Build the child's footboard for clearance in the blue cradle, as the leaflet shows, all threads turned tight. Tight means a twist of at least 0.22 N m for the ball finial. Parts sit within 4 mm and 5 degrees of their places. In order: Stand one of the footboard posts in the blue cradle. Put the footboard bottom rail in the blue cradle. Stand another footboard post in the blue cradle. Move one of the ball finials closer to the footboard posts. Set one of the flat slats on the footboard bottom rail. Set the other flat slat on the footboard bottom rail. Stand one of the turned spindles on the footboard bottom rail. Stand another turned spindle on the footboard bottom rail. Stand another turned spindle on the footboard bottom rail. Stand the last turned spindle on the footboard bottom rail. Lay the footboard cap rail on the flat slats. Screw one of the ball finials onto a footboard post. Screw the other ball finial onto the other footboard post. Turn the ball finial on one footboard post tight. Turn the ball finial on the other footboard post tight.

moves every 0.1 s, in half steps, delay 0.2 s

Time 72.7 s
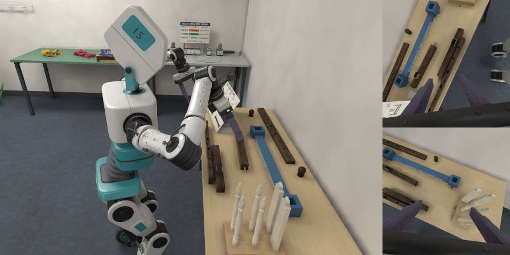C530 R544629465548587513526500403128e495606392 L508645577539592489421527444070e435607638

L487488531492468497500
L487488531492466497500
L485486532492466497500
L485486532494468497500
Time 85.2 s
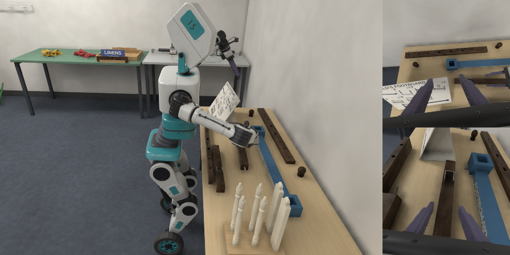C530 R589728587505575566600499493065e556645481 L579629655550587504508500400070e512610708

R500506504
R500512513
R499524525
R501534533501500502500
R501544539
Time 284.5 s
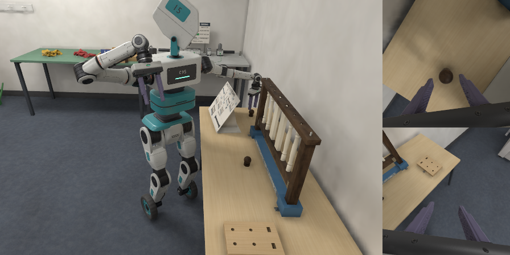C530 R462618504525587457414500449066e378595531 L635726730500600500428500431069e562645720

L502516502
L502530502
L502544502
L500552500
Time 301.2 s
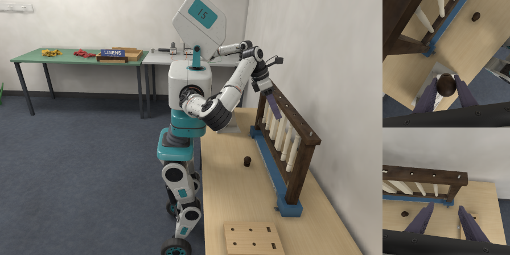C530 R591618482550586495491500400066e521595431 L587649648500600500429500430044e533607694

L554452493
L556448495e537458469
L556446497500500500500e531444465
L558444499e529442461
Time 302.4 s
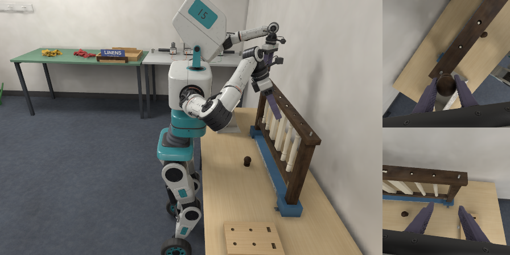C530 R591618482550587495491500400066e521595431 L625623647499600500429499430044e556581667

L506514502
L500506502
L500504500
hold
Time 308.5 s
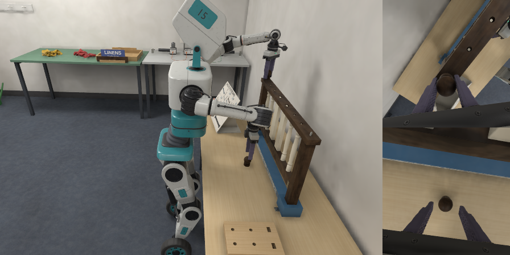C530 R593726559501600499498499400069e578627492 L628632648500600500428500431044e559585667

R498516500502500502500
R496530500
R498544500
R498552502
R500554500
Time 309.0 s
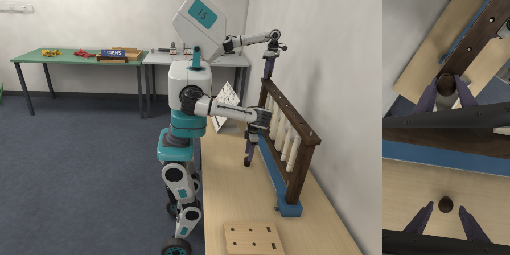C530 R592730559500600500498500400069e578629492 L628632648500600500428500431044e559585667

R500542498
R500528500
hold
R500504500
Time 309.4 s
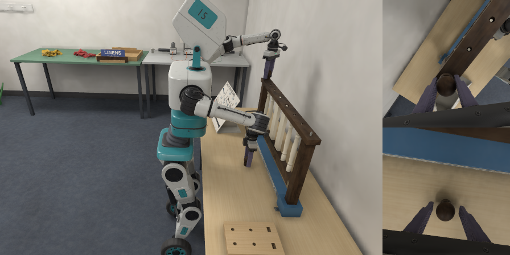C530 R592741559500600500498500400069e577636495 L628632648499600500428500431044e559585667

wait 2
R500500500500500500460
R500498500500500500460
R500498500500500500460
hold
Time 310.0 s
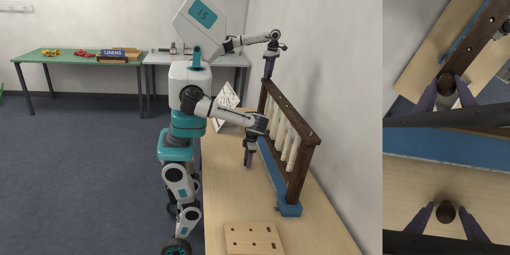C530 R592743559500600500498500400069e577637495 L628632648500600500428500431044e559585667

R500500500500500500460
R500500500500500500490
R500500500500500500490
R500500500500500500490
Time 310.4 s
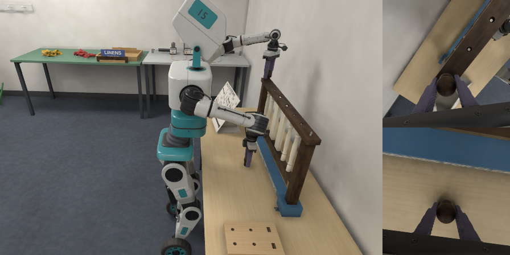C530 R592742559500600500499500400044e577637495 L628632648499600500428500431044e559585667

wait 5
R500492500
R500482500
R502470500
R500458500
R496448494
R492440486e503458474
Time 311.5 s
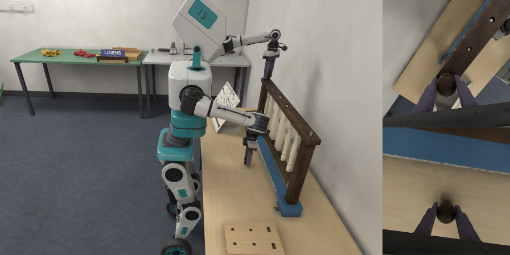C530 R592738559500600500499500400044e577635494 L628632648499600500428500431044e559585667

R485434472500500498500e501448464
R477432459498500498500
R473434449498500498500
R473434445498500498500
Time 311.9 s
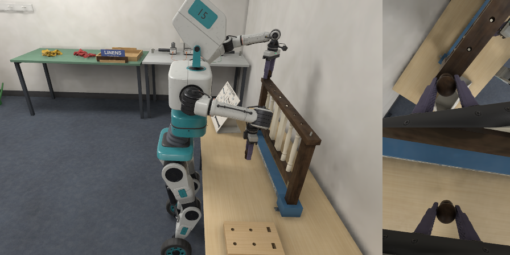C530 R590725555501600501498501400044e578626488 L628632648499600500428500431044e559585667

R473432441498500498500
R473428439498500498500
R477428439498500498500
R481428440498500498500
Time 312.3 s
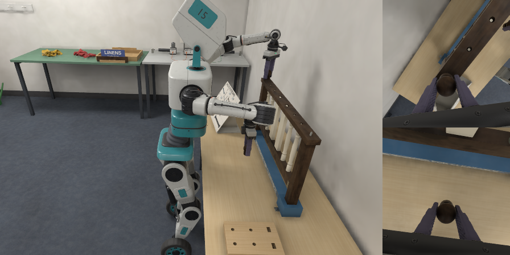C530 R584710543504600500499500400044e574615474 L628632648499600500428500431044e559585667

R485428442498500498500e457452441
R491426442498500498500
R497424444
R503424448498500500500
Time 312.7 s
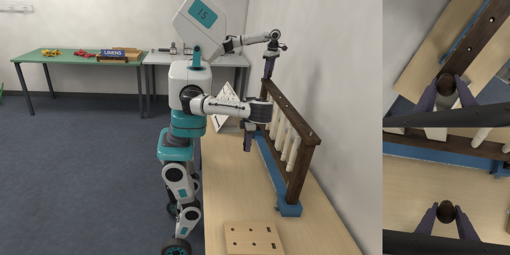C530 R579694530507600500499500400044e565605459 L628632648499600500428500431044e559585667

R509420450498500498500
R515414450
R523412451498500500500
R531412453e464474481
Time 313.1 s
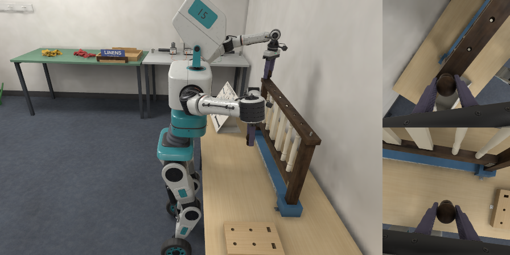C530 R580676518509600499499499400044e553598448 L628632648499600500428500431044e559585667

R535416455
R539420457
R543424457
R547428457
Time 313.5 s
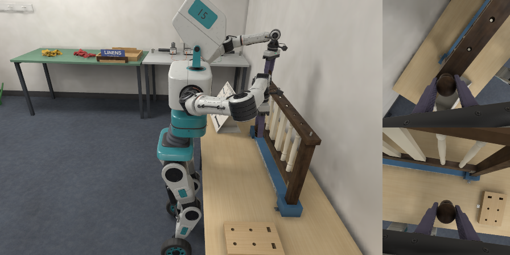C530 R586657508509600499499499400044e544593442 L628632648500600500428500431044e559585667

R551432455
R553436455500500502500
R555442451500500504500
R559448447e512478520
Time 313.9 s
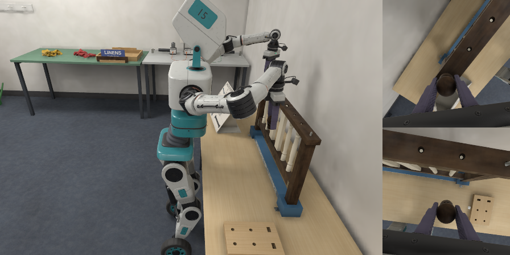C530 R596640498508600499499499400044e543590443 L628632648500600500428500431044e559585667

R561454445498500502500
R561462443498500502500
R561472441500500504500e523482531
R561480439500502504500e525478537
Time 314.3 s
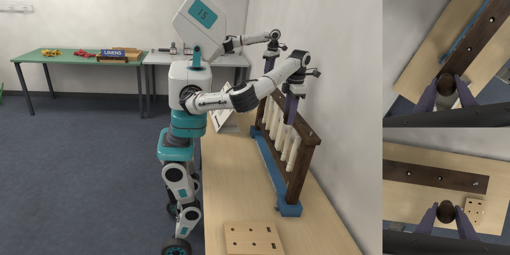C530 R609628486505600499499500400044e547586447 L628632648500600500428500431044e559585667

R557492443498502502500e529488535
R545506453498500502500e529500529
R529516469
R514518486498500500500
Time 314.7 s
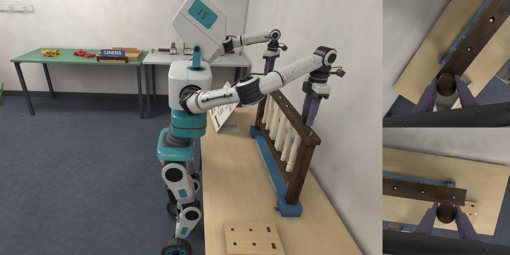C530 R621623473501600501498501400044e553583455 L628632648500600500428500431044e559585667

R506512496
R502508500
R500504500
hold
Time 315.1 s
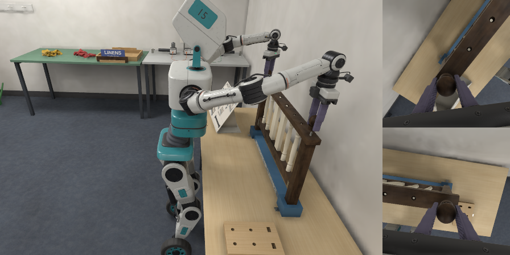C530 R625626469500600500499500400044e556584457 L628632648499600500428500431044e559585667

hold
hold
R500504500
R500506500502500500500
R500508502
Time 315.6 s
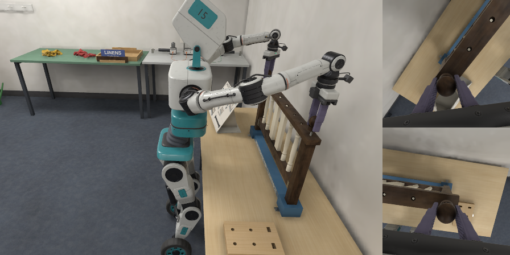C530 R625627469500600500499500400044e555584457 L628632648499600500428500431044e559585667

R500508502
R500508500
R500508500
R500508500
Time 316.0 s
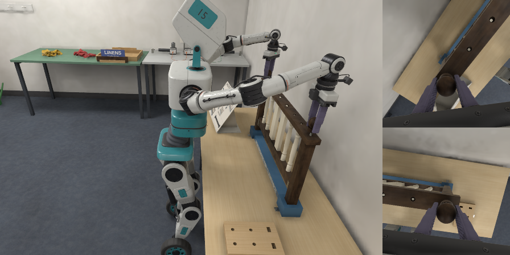C530 R625628469500600501499501400044e555585456 L628632648499600500428500431044e559585667

R500506500
R500506500
R500508500
R500508500
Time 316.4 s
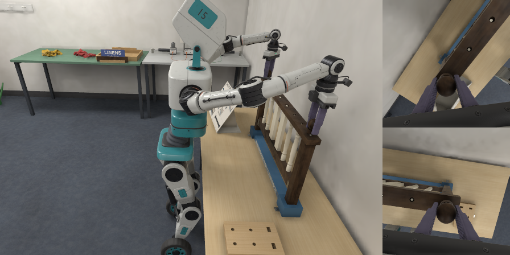C530 R625630469500600501499501400044e555586455 L628632648499600500428500431044e559585667

R500508500
R500506500
R500506500
R500506500
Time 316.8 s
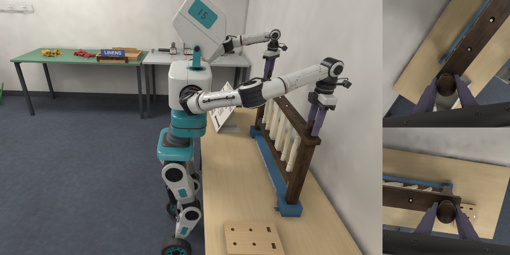C530 R625632469500600501498501400044e555587455 L628632648499600500428500431044e559585667

R500508500
R500500500
hold
hold
R500500500
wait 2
R500502500
R500502500502508500500 L500502500500508500500
R500502500502546502500 L500502500500546500500
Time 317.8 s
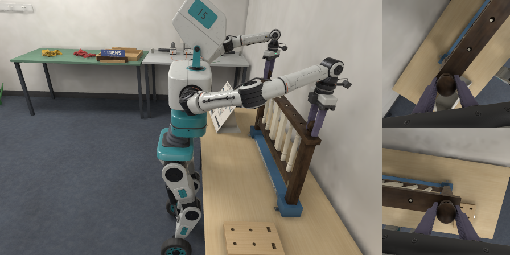C530 R625632469500600501498501400044e555587455 L628632648499600500428500431044e559585667

R500502500500586502500 L500502500500586500500
R500502500500604502500 L500502500500604500500
R500502500500608500500 L502502500500608500500
R500502500500608502500 L502502500500608500500
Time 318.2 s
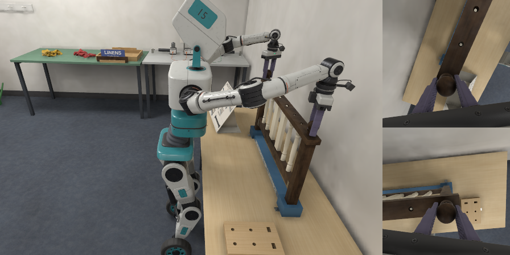C530 R625632469500600501465501406044e555586455 L628632648500600500409500459044e559586667

R500502498500608502500 L500502500498608500500
R500502498500608502500e496488504 L500502500498608500500e500502502
R500502498500608502500 L502502500500606500500
R500502498500608502500 L502502500500600500500
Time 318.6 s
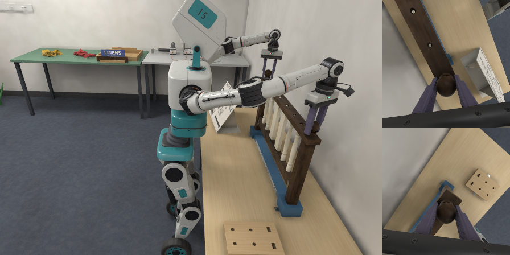C530 R625632469500600501407501463044e555586455 L628632648500600500408500540044e560588668

R500502500500602502500 L502502500500586500500
R498502500500574504500 L502502500500550500500
R498502500500544504500 L500502500500518500500
R498502500500520502500
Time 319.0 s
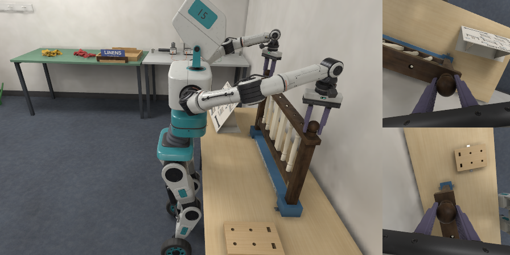C530 R626632469501600501409501542044e553584455 L628633648499600500460500592044e560589668

hold
hold
hold
R500502500500500502511 L502502500500498500511
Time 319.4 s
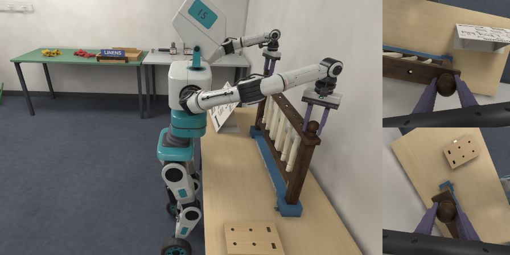C530 R625632469501600500420501560044e553583455 L628633648499600500468500595044e560589668

hold
hold
hold
hold
hold
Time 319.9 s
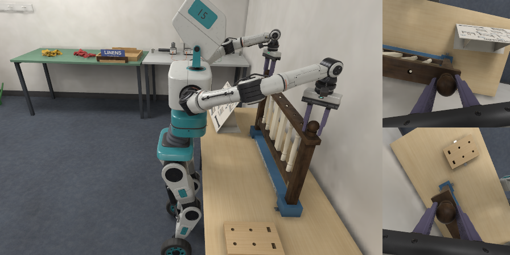C530 R625632469501600500420500560055e553583455 L628633648499600500467500595055e560589668

R500500500500476500500 L500500500500476500500
R500500500500432500500 L500500500500432500500
R500500500502402500500 L500498498500402500500e496488498
R500500500500394500500 L500498500500394500500
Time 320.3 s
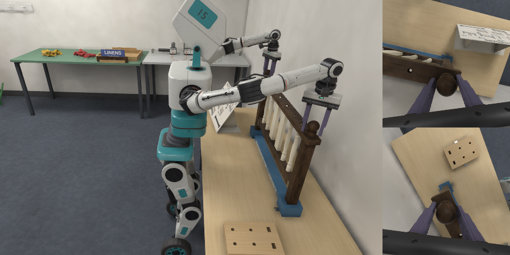C530 R625632469500600500415500553055e554584456 L628633648499600500460499592055e560589668

R500500500500394498500 L500500500500394498500
R500500500500394498500 L500502500500394500500
R500500500500392500500e500504500 L500500500500394500500
R502500500500392500500 L500500500502394500500
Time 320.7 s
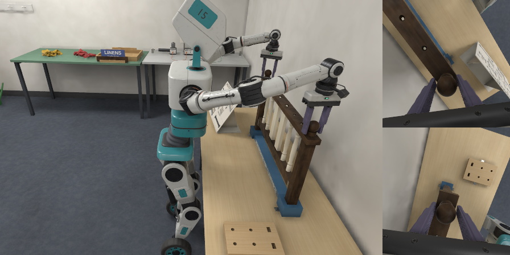C530 R625632469500600501402500478055e554585455 L628633648500600500407500537055e560587668

R500500500500394498500 L500500500500394500500
R500500500500394498500 L500500500500392500500
R500500500500394500500 L500500500500392500500e498488496
R500500500500394500500 L500500500500394500500
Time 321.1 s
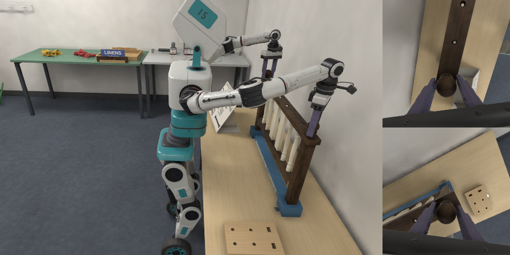C530 R625632469500600501450501414055e555587455 L628633648499600500410500457055e559586667

R500500500500394498500 L500498500500394500500
R500500500502392498500e500500498 L500500500502394500500
R500500500500392500500 L500500500502394500500
R500500500500394500500 L500500500500394498500
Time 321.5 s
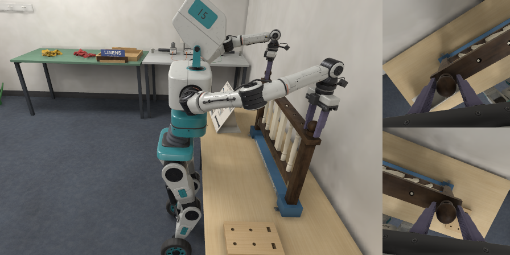C530 R625632469500600501529500404055e555588454 L628633648499600500470499405055e559584667

R500502500500394500500 L500500500500394498500
R500500500500394500500 L500500500500394500500e496488494
R500500500500394500500 L500500500500394500500
R500500500500394498500 L500500500500392500500
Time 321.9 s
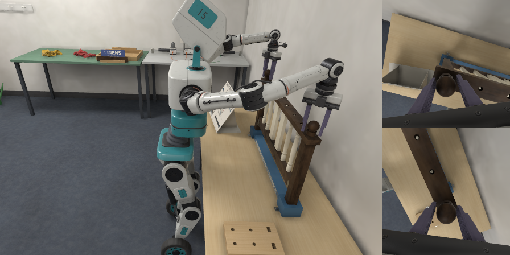C530 R625632469500600501590500457055e556589454 L628633648500600500550500413055e558583667

R500500500502394498500 L500500500500392500500
R500500500500392500500e500498500 L500498500500394500500
R500500500500394500500 L500500500500394502500
R500500502500394500500 L500502500500394502500
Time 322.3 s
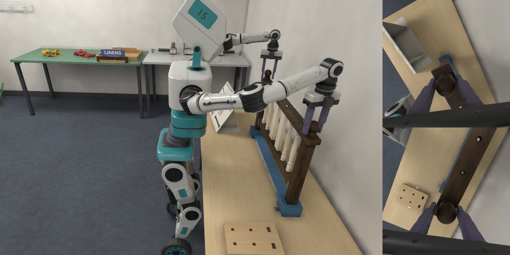C530 R625632469500600501593499536055e556591454 L628633648500600500598500478055e557581666

R500502500500418500500 L500500500500418500500
R500500498500462500500 L500498498500462500500
hold
R500500500500500500500
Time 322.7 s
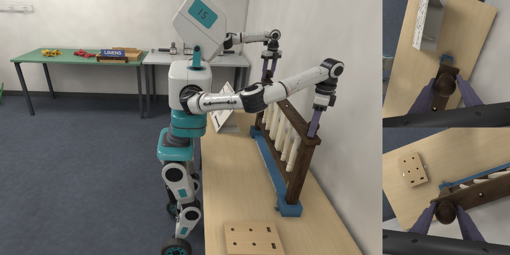C530 R625633469500600501543499590055e557591454 L629633648500600500587501550055e557579665

hold
R500500500500500500460 L500500502500500500460
R500500500500500500460 L500500500500500500460
R500500500500500500460 L500500500500500500460
hold
L500500500500500500460
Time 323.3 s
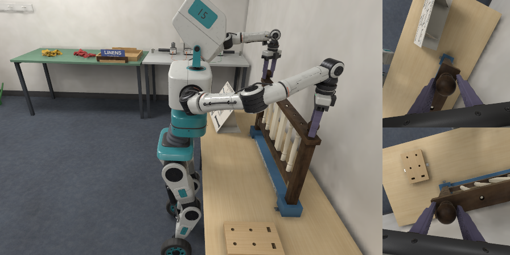C530 R625632469500600501540499592055e557591454 L628633648499600500585501553055e557579665

R500500500500500500490 L500500500500500500490
R500500500500524500490 L500500500500524500490
R500500500500570500490 L500500500500568500490
R500500500500598500500 L500500500500598500500e500504502
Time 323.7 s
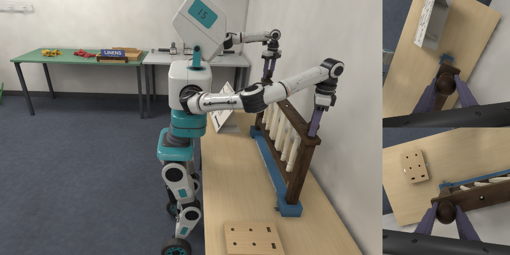C530 R625632469500600501540499592044e557591454 L628633648499600500585501553044e557579665

R500500500500606502500 L500500500500608500500
R500500500500608502500 L500500500500608500500
R498500500500608502500e496490502 L500500500500608500500
R498500500500608502500 L500500500498608500500
